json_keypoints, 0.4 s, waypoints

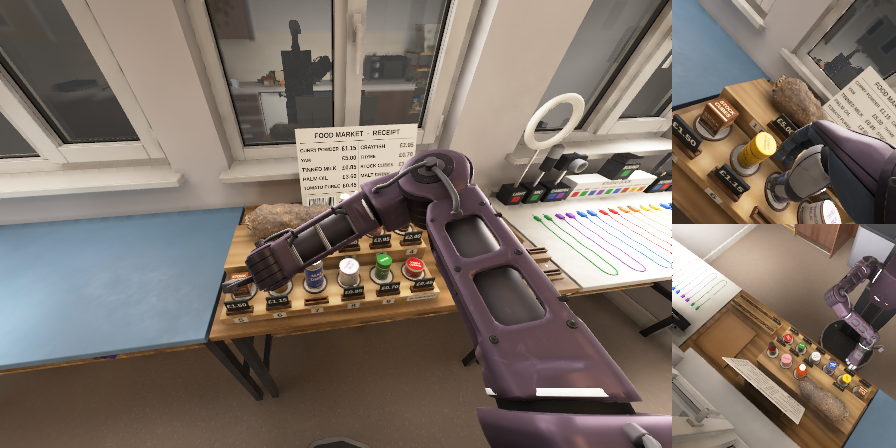R 478 77 161, 7 -1 -100, 99 9 7, 20, tips 13 23 105, 20 55 105, 5 56 105, -8 33 54, -18 34 48. Base. Head -8 40. Camera 135 -12 607, 75 -10 -65, -13 -99 0
{"arm": {"points": [469.7, 78.7, 280.3, 458.4, 75.4, 159.2, 498.4, 78.8, 162.1], "thumb": [12.6, 22.8, 104.8], "index": [20.3, 55.4, 105.1], "middle": [5.1, 55.8, 105.5], "ring": [-8.0, 33.5, 54.0], "little": [-18.5, 33.8, 48.3]}, "base": [0.0, 0.0, 0.000], "head": [-0.131, 0.706]}

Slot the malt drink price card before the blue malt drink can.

{"arm": {"points": [473.4, -77.6, 276.6, 461.5, -80.4, 155.6, 500.9, -78.0, 158.1], "thumb": [12.7, 23.2, 104.8], "index": [20.3, 56.4, 105.1], "middle": [5.1, 55.9, 105.4], "ring": [-8.0, 34.4, 55.1], "little": [-17.4, 32.7, 50.1]}, "base": [0.0, -0.1, 0.000]}
